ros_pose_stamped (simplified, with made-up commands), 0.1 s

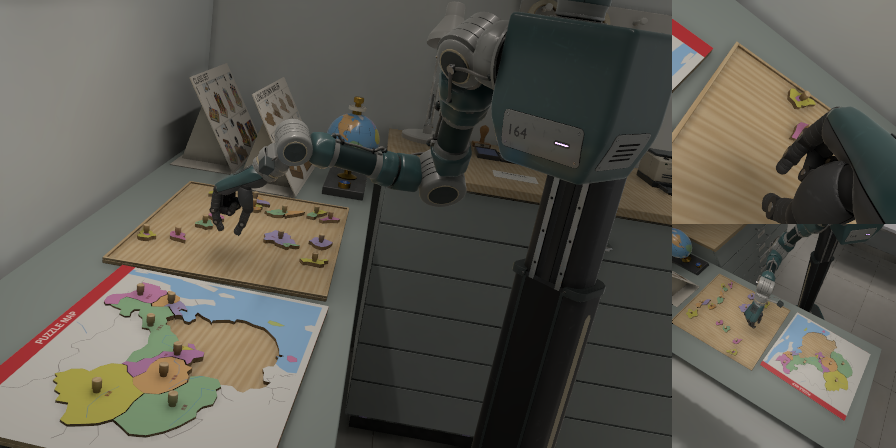R 270 -526 78, 0 -2 -100, 63 -78 1, 10, tips 15 29 125, 15 65 125, 6 44 74, -10 40 66, -22 39 60. Base. Camera 959 545 564, -64 -70 -33, -76 63 14
pose: {position: {x: 0.2700, y: -0.5264, z: 0.0782}, orientation: {x: 0.943, y: 0.332, z: -0.003, w: 0.009}}
gripper: {position: 0.0101}
thumb: {thumb_x: 0.0151, thumb_y: 0.0291, thumb_z: 0.1248}
index: {index_x: 0.0153, index_y: 0.0646, index_z: 0.1251}
middle: {middle_x: 0.0063, middle_y: 0.0439, middle_z: 0.0743}
ring: {ring_x: -0.0101, ring_y: 0.0399, ring_z: 0.0660}
little: {little_x: -0.0217, little_y: 0.0387, little_z: 0.0595}
base: {forward: 0.0000, left: 0.0000, turn_left: 0.000}

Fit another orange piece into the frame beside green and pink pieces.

pose: {position: {x: 0.2258, y: -0.5742, z: 0.0759}, orientation: {x: 0.976, y: 0.216, z: -0.006, w: 0.008}}
gripper: {position: 0.0103}
thumb: {thumb_x: 0.0152, thumb_y: 0.0298, thumb_z: 0.1248}
index: {index_x: 0.0152, index_y: 0.0643, index_z: 0.1251}
middle: {middle_x: 0.0063, middle_y: 0.0440, middle_z: 0.0745}
ring: {ring_x: -0.0101, ring_y: 0.0398, ring_z: 0.0660}
little: {little_x: -0.0212, little_y: 0.0388, little_z: 0.0588}
base: {forward: 0.0001, left: 0.0002, turn_left: 0.000}
